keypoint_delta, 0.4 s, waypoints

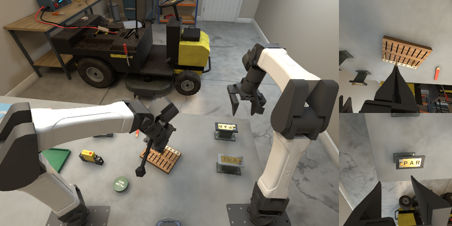R 305 501 479, -3 100 5, -100 -3 -4, 75. L -33 561 335, 26 91 31, -85 7 53, 1. Camera 646, 0 72 69, 100 0 0

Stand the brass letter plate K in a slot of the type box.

R500500500 L505505496501501495493502500
